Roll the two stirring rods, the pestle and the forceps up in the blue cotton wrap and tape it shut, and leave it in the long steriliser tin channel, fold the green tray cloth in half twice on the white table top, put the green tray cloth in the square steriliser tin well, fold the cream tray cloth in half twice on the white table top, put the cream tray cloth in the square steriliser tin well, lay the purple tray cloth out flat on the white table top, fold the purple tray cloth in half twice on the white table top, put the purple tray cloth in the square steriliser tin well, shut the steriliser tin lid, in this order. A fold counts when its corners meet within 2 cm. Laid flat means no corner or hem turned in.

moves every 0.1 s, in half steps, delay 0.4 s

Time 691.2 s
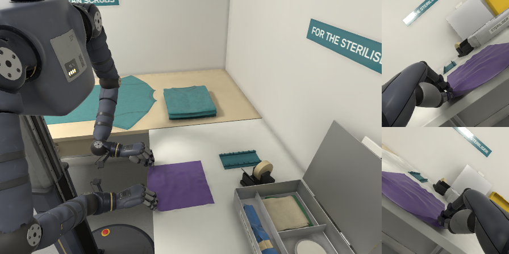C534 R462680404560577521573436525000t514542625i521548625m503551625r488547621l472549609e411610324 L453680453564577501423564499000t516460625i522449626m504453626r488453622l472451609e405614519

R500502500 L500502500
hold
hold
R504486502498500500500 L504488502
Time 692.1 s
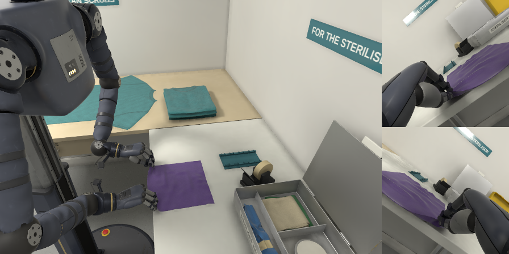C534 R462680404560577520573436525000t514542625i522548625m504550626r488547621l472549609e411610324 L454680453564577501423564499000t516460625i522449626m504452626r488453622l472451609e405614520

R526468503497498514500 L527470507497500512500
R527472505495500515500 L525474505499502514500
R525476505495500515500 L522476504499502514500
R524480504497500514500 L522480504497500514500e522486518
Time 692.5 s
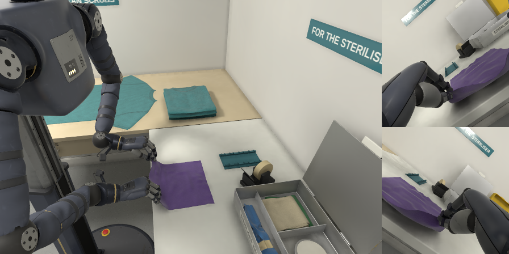C534 R466671405557580519576440526000t514542625i522548625m504550626r488547621l472549609e414607319 L457672454560580501420560499000t516459625i522449626m504452626r488453622l472451609e406611525

R524484504497500514500 L523484506497500514500
R525488505495500515500 L523488506498500516500
R523492506495500515500 L522492504498500516500
R519494504498500516500 L520494502497500514500
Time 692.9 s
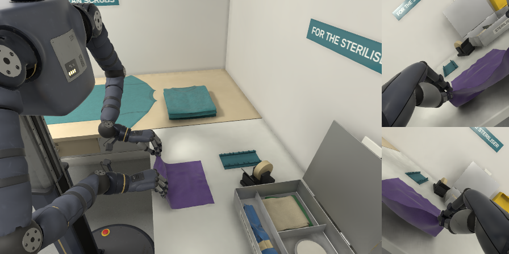C534 R471665405547586517582450528000t514542625i522548625m504550626r488547621l472549609e418604317 L462666455551586500414551499000t516459625i522449626m504452626r488453622l472451609e409607530

R519494504498500516500 L519494504497500514500
R521494504497500514500 L519494504498500516500
R521494504497500514500 L521496504500500516500
R521494504495500515500 L521496504497500514500
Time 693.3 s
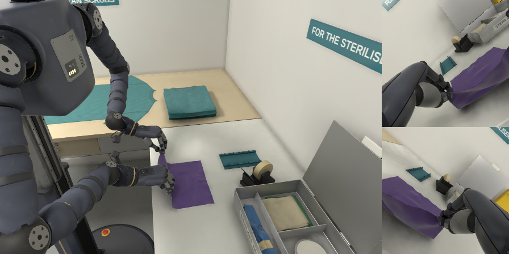C534 R476663406537592515587460530000t514542625i522548625m504550626r488547621l472549609e423602316 L467664456540592498408540498000t516459625i522449626m504452626r488453622l472451609e414604533

R521496504495500515500 L519496504497498514500
R521498504498502516500e535486508 L519496504497498514500
R521498504498502516500 L521498504497498514500
R521500504497502514500 L521500504498498516500
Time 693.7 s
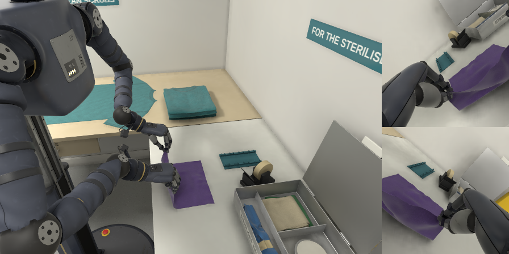C534 R480662407526596513591471530000t513542625i522548625m504551626r488547621l472549609e429600317 L471663457529596497404529498000t516459625i522449626m504452626r488453622l472451609e418602535

R522502504497502514500 L521502504498498516500
R522502504497502514500 L521502504497498514500
R521502504497502514500 L521502504497498514500
R521502504498502516500 L519504504495498515500
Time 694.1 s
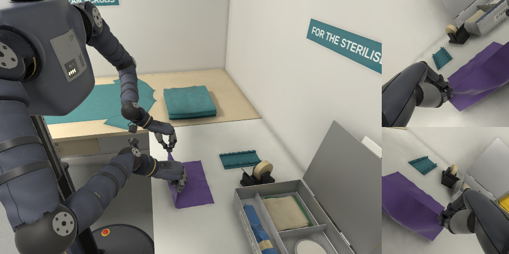C534 R484661408515598511594483530000t513542625i522548625m504551626r488547621l472549609e436597319 L475662458518598495402518496000t516459625i522449626m504452626r488453622l472451609e422601536

R522504504496502517500 L521504504497498514500
R522506504495502515500 L521506504498498516500e528490499
R522508504497500514500 L522508504498500516500
R524510504497500514500 L525512505497500514500
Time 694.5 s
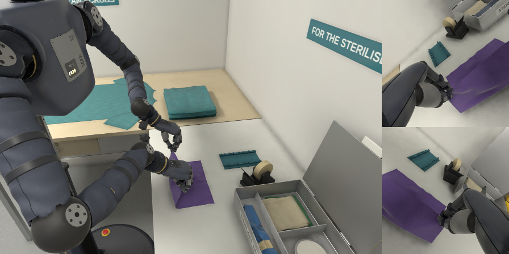C534 R489662408504600509596494529000t513543625i522548625m504551626r488547621l472549609e442595321 L479663458506600493400506494000t516459625i522449626m504452626r488453622l472451609e426599536

R525512505495502515500 L524514504497498514500
R525514505495502515500 L522514504499498514500
R525516505495502515500e529490527 L524514504499498514500
R526518503495502515500e529490527 L524516504500498516500
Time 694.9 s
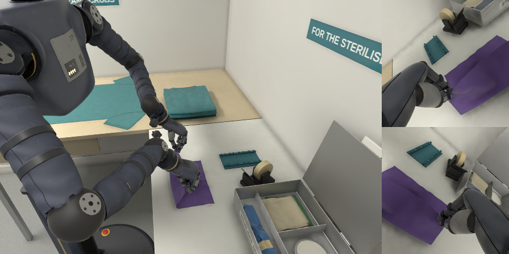C534 R493664409492599506596506528000t513543625i522548625m504551626r488547621l472549609e448593325 L483665459494599491400494493000t516459625i522448626m504452626r488453622l472451609e431597535

R524520504495502515500 L522518504498498516500
R522522504495502515500 L522520504497498514500
R522522504497502514500 L521522504499498514500
R519524504497502512500 L521524504499498514500
